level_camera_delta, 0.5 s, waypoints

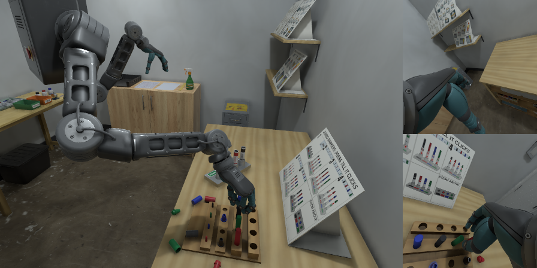R 130 527 557, -1 100 0, 77 0 -63, 28, tips 15 25 124, 24 68 126, 6 69 125, -10 40 66. L -231 249 1249, 0 100 0, -76 0 -65, 96, tips 15 12 123, 21 -106 124, 4 -106 125, -13 -107 122. Camera 669, 1 44 90, 100 -2 0

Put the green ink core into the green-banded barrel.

R499522494500501500499t500499500i500499500m500500500r500499500 L500500500500500500500
